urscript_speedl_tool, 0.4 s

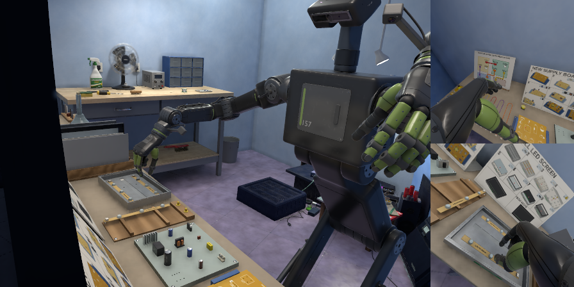R -228 447 1092, -4 100 0, -75 -3 -66, 9, tips 15 30 125, 15 65 126, 6 43 74, -10 40 65, -22 39 58. L 227 125 454, -53 84 14, 24 -1 97, 96, tips 15 12 123, 21 -106 124, 4 -106 125, -13 -107 122, -28 -104 102. Base. Camera 513, 1 29 96, 100 -5 0

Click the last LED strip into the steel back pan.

speedl(in_tool([0.062, 0.044, -0.027, -0.32, -0.29, -0.54]), a=5) # right
rq_move(225) # right
set_thumb([0.000, 0.000, 0.000]) # right
set_index([0.001, -0.003, -0.001]) # right
set_middle([0.000, 0.000, 0.000]) # right
set_ring([0.000, 0.000, 0.002]) # right
set_little([-0.001, 0.000, 0.003]) # right
speedl(in_tool([-0.002, 0.000, -0.001, 0.00, 0.00, 0.00]), a=5) # left
rq_move(0) # left
set_thumb([0.000, 0.000, 0.000]) # left
set_index([0.000, 0.000, 0.000]) # left
set_middle([0.000, 0.000, 0.000]) # left
set_ring([0.000, 0.000, 0.000]) # left
set_little([0.000, 0.000, 0.000]) # left
set_base([0.000, 0.000, 0.000])
